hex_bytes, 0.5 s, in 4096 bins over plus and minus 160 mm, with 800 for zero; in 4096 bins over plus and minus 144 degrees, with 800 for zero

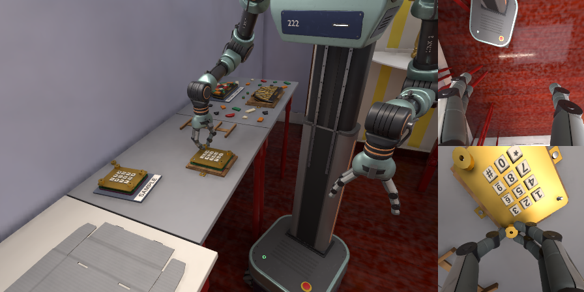R -94 571 938, 0 100 0, -84 0 -54, 10, tips 0 -16 145, 12 12 146, -12 10 146. L 351 505 510, 0 100 0, 86 0 -52, 126, tips 0 75 145, 12 -74 147, -12 -74 147. Base. Camera 621, -3 53 85, 100 6 0

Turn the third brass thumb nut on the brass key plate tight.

7FE8057FF8008018BCFFF80082B7E98007DE7EF8007DF7EB800800800800800800000800800800800800800800800800800800800
